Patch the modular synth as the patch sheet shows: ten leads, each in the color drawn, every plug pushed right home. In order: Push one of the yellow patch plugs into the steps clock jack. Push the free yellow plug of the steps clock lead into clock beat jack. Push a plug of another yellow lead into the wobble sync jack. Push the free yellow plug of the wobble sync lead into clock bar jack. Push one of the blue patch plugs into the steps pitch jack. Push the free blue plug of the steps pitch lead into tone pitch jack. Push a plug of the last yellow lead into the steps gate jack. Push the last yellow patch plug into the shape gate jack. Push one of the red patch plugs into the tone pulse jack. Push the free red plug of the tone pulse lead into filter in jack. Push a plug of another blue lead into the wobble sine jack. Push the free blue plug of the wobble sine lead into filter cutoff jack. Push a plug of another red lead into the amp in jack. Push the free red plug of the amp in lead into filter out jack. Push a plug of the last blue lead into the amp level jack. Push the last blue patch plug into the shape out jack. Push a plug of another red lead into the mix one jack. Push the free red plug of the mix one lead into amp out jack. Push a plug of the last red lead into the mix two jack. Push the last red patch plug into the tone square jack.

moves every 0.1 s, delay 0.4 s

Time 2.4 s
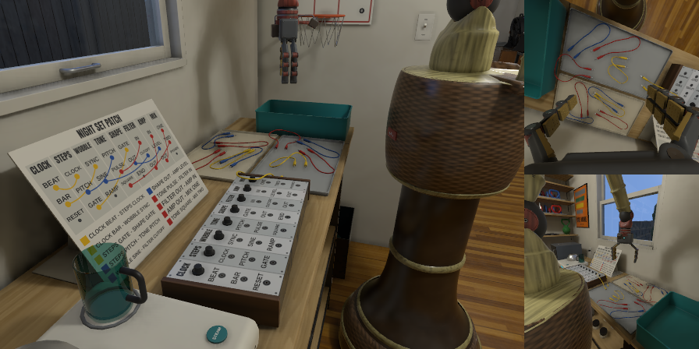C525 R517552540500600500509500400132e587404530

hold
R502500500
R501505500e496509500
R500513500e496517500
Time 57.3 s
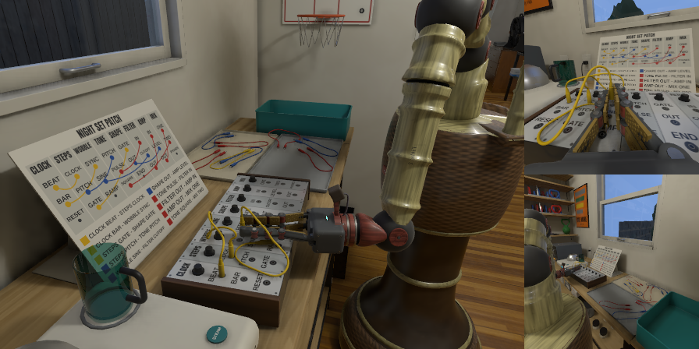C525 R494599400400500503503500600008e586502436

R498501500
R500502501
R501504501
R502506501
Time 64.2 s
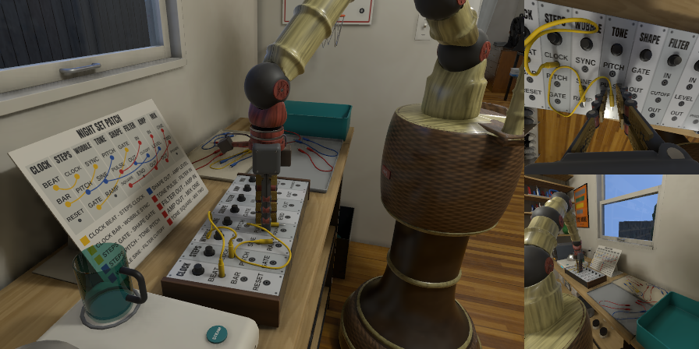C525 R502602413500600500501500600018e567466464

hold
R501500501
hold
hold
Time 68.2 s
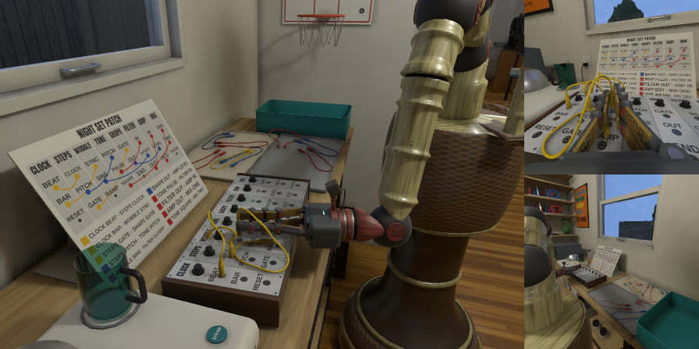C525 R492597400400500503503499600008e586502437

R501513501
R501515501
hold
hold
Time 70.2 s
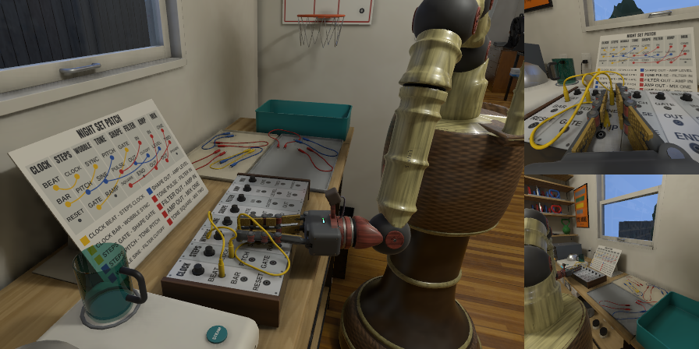C525 R493601400400500503503499600017e586505436

R508492502501498462500
R508494502501498460500
R507494501501497463500
R507493500500497468500e492466525
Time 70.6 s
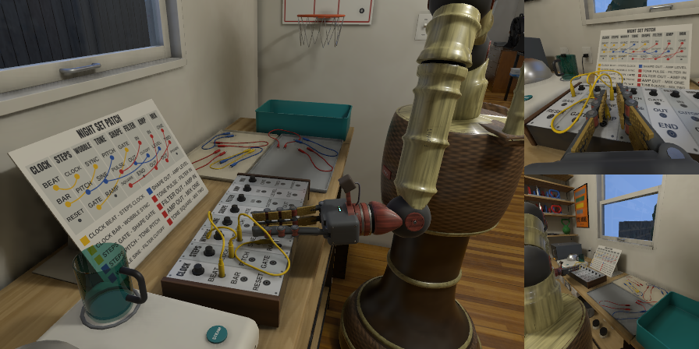C525 R502598400401515502502498600022e592491438

R506493500500498471500
R505493500500498475500
R504493500500498478500
R504495501500498479500
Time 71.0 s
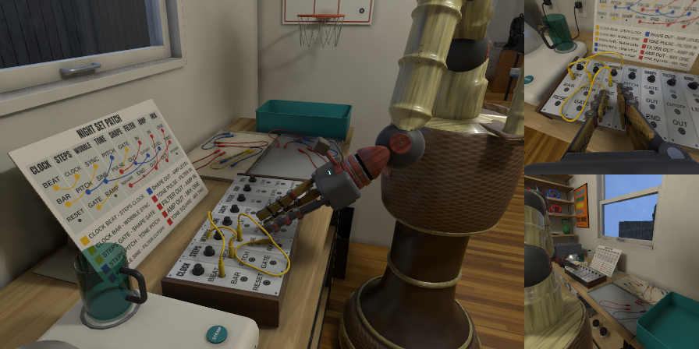C525 R505596402425566500496496600022e592462453

R503494500500499479500
R502495501500499477500
R502495500500498476500
R501496499500497476500
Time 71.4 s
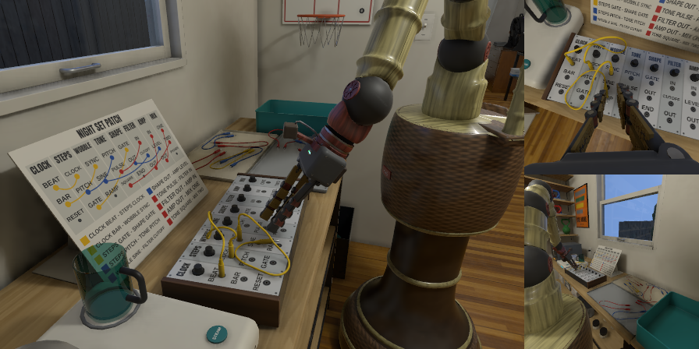C525 R507594402448586500493496600022e588457457

R499498498500498479500
R497499497499499484500
R498499498499499491500
hold
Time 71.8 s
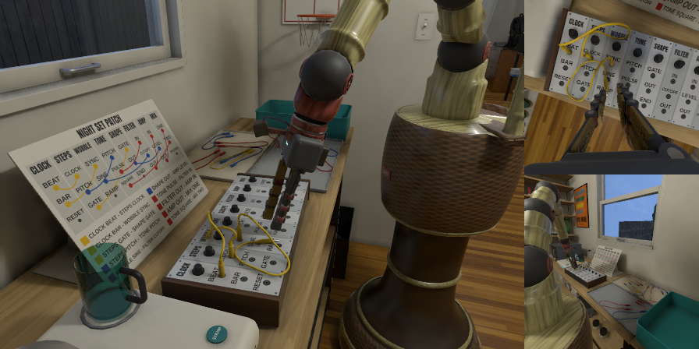C525 R508593401481598500490498599022e578459460

hold
hold
R492502500
R484507498
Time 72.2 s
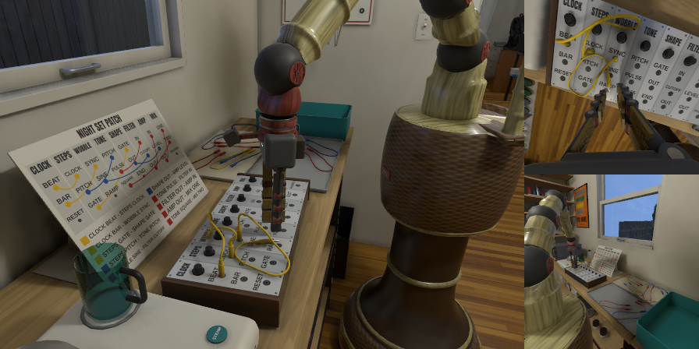C525 R507593400500600500488500599022e573465459

R480517497500499500500
R483522496
R491518499
R498509500
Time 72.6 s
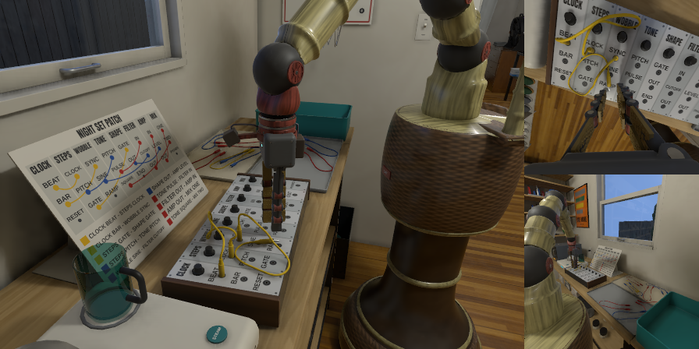C525 R506593400500600500488500599022e572466459

R502501501
hold
hold
hold
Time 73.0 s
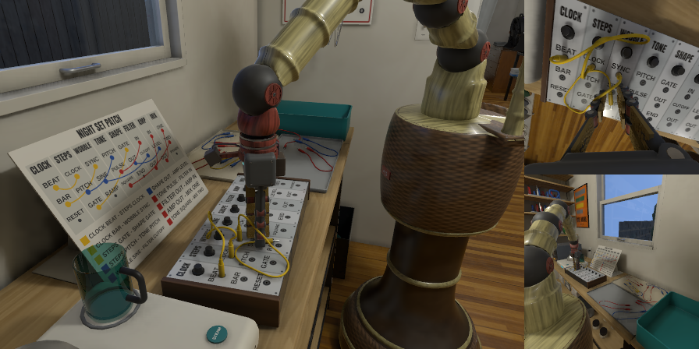C525 R499602398501600501487499599022e566475457

R501500501499500500490
R501500501499500500490
R501500501500500500478
hold
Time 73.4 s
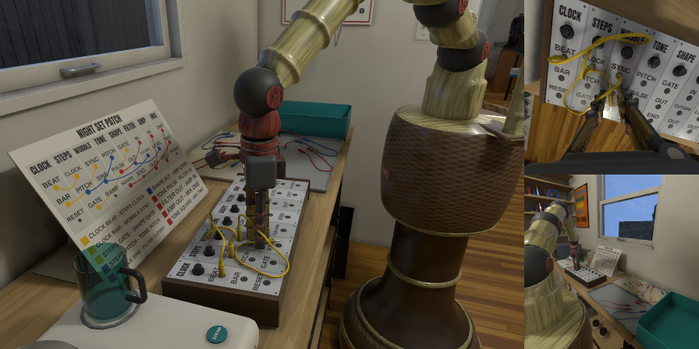C525 R499602398500600500487500599022e566475457

hold
R501500502
hold
hold
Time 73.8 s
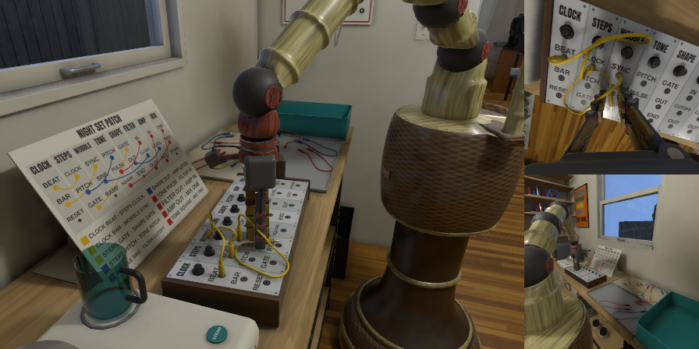C525 R499602398500600500487500599021e566476457

hold
hold
hold
hold
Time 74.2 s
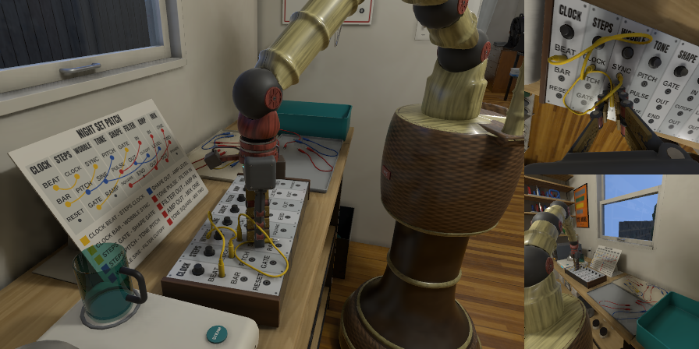C525 R499602398500600500487500599009e566476457

R502494502
R503487502
R505471503
R507458503500500501500
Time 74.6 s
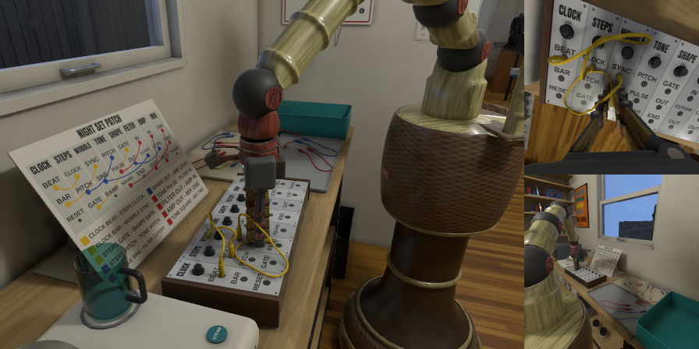C525 R499602398500600500487500599008e566476457

R508450502500501503500
R508449498501504506500
R506451490501509515500
R504454482502513523500
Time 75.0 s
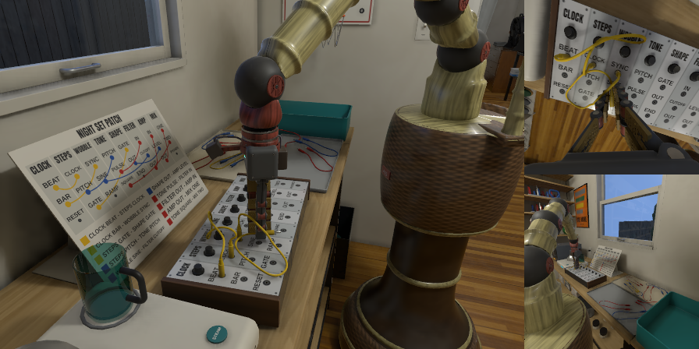C525 R500595398500600500487500599008e568472458

R504458473503515528500
R503461467502516529500
R502467466502514527500
R501471471501512522500
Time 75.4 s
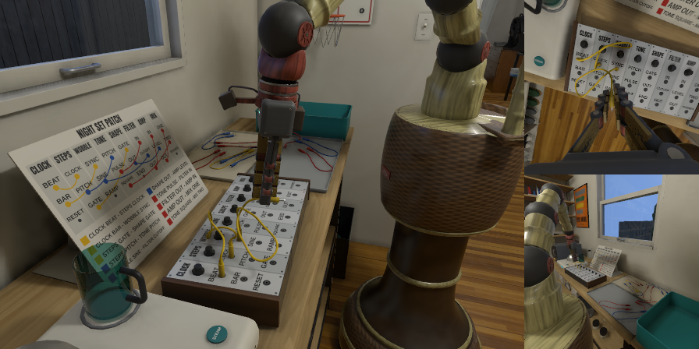C525 R502574395481598502498498600008e582455461

R501480481501507514500
R501487490500503507500
R501494497
hold
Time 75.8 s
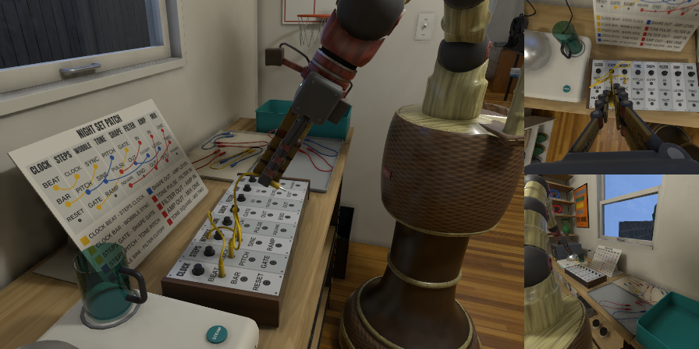C525 R504561383451587510517498599008e592453455

hold
hold
R499504500
R496510498
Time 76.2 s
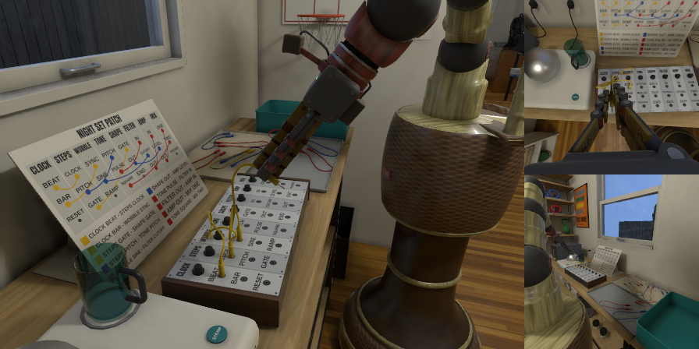C525 R503557379444582512521500598008e595454451

R491523496500500503500
R487532494501500508500
R486536494505500519500
R487531494508500530500
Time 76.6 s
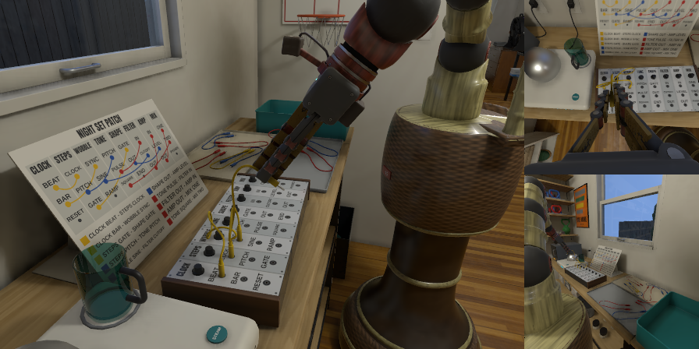C525 R503559378444582512521500598008e594456449

R491530493510499537500
R494528492509499539500
R499529492509499539500
R503528493509498537500
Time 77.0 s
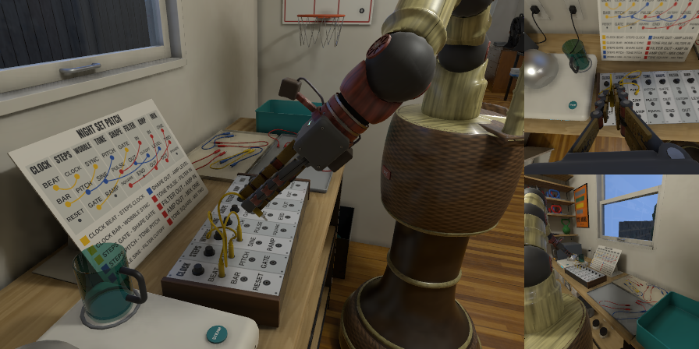C525 R496573376427566518522499597008e593469440

R506527495507498529500
R506522497504499520500
R505513499502499510500
R504507501
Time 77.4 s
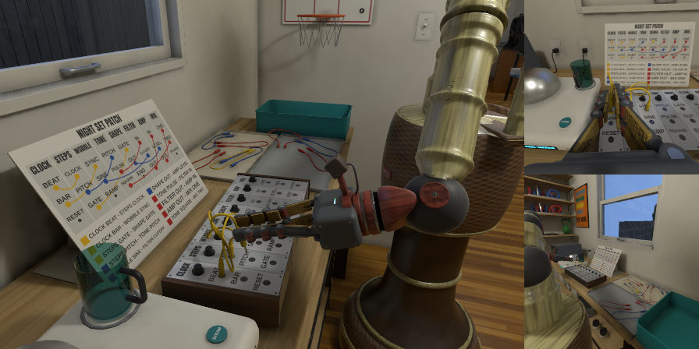C525 R495584372406525522522498597008e594490429

R502501501
hold
hold
hold
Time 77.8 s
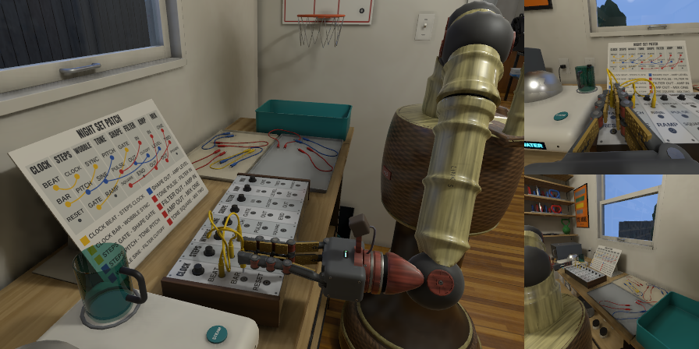C525 R496593371402500521521498598008e594515422

R501502502499501501500
R500505504
R500506503
R500502502
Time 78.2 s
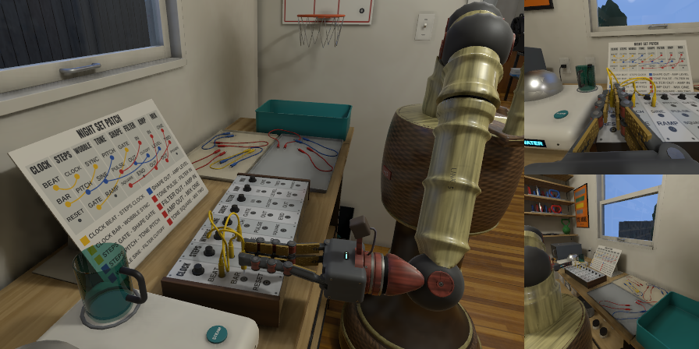C525 R496593371402500521521498598008e595515422

R501502502
R502503502
R502504501
R502506501
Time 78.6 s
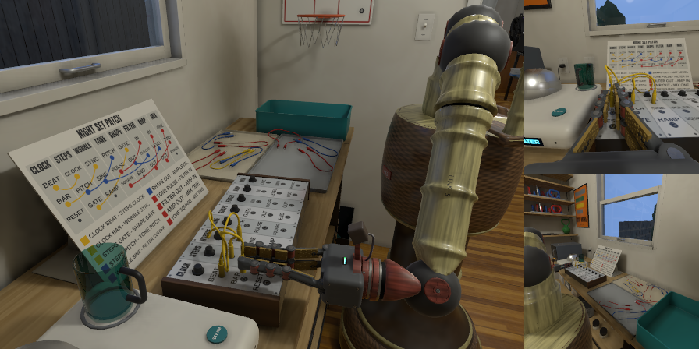C525 R496596371402500522522499598008e594518422

R502506501
R502506501
hold
hold
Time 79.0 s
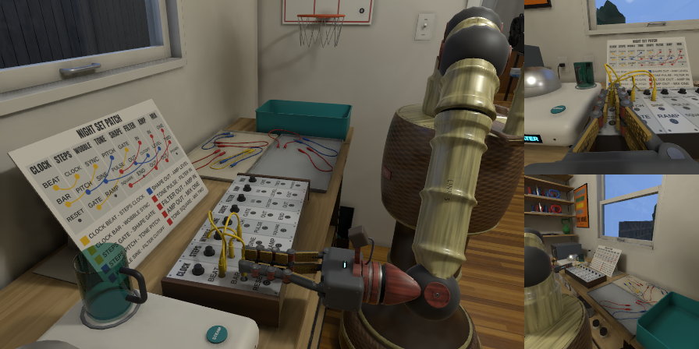C525 R496598371402499522522499598008e594520422

hold
R502507501
R502510501
R503513501
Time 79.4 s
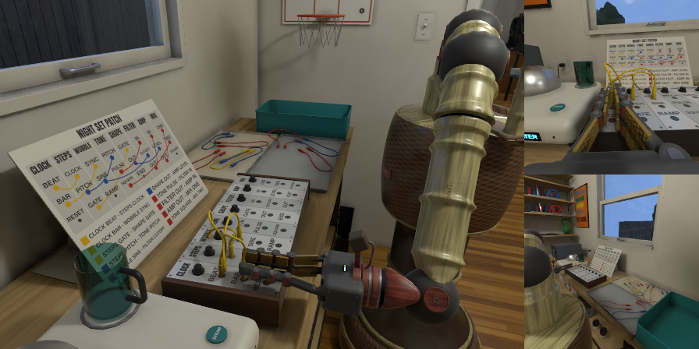C525 R496599371403498522522499597008e594523421

R503513501
hold
hold
hold
hold
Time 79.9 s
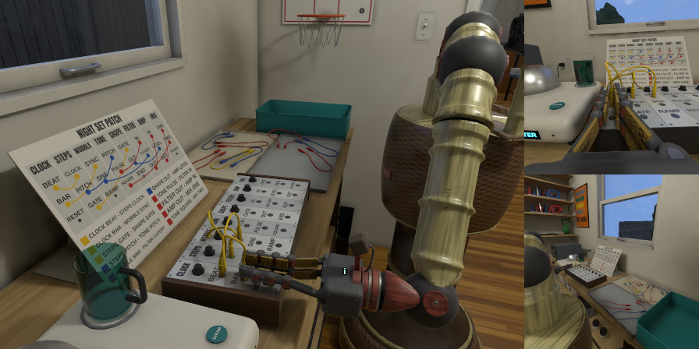C525 R496600371403498523523499597008e594525421

R503506501
R503501501499499497510
R503500501499499497509
hold
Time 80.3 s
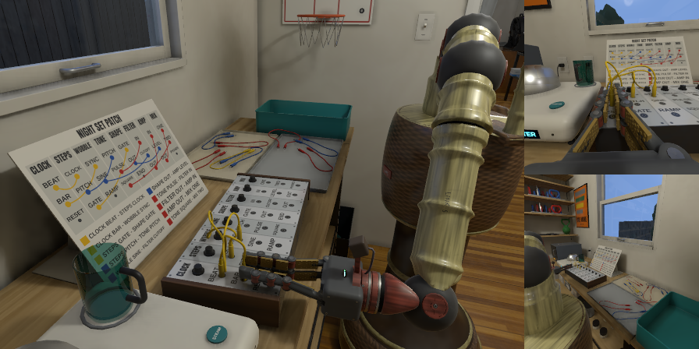C525 R496601371403497523523499597008e594527421

hold
hold
hold
R503497503
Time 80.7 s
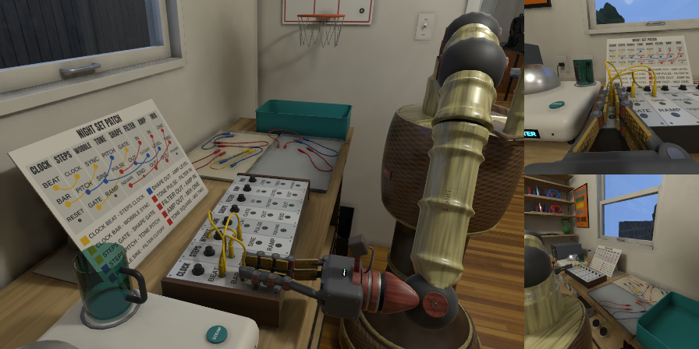C525 R496601371403498522523499597008e594525421

R508497500
R516496497
R533495493
R546492492500500500507
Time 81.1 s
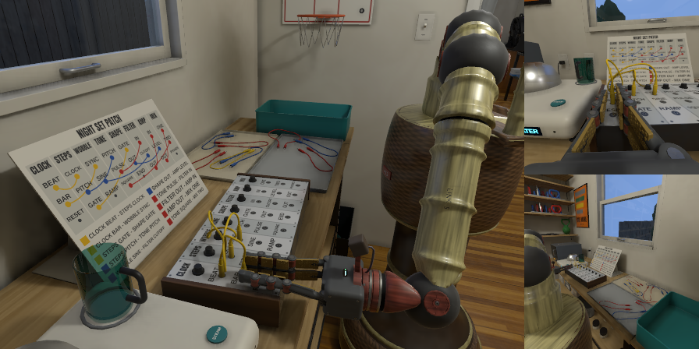C525 R497601371402500522522499598017e594523421

R549478496
R540460505
R525444515
R512437522500502500500
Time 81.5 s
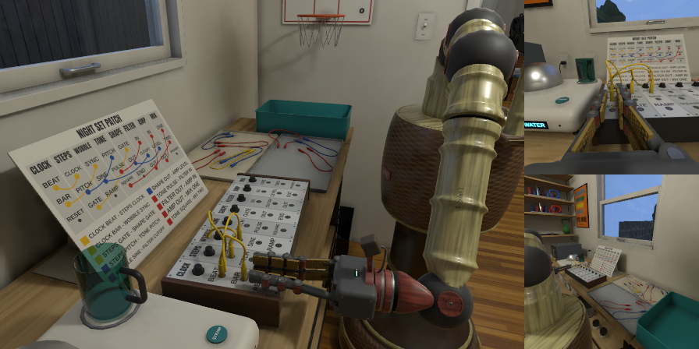C525 R503601370402500522522499598017e598521420

R506434525498505498500
R506435527496508496500
R507440535493512495500
R507451547490517493500
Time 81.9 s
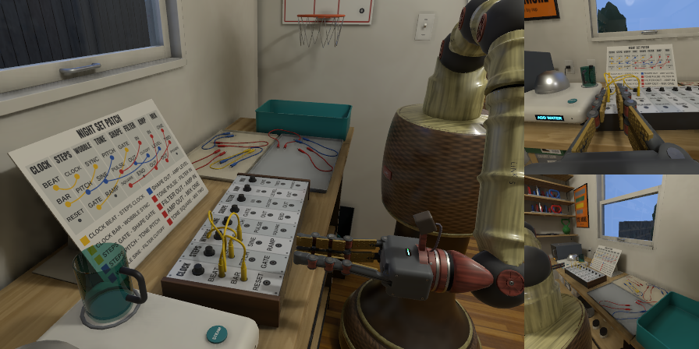C525 R520588371402500521521499598019e608504419

R506470559487522491500
R504487567484525491500
R504500571483527492500
R504505571482528493500
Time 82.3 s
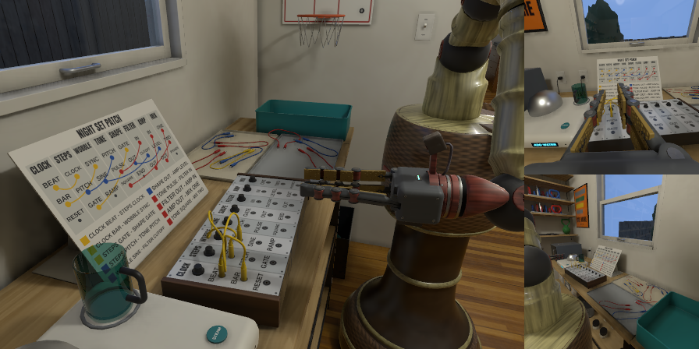C525 R522563382404506529529503596024e610479428

R505507571481529494500
R506507571481529495500
R505506570481530497500
R505506570481530498500
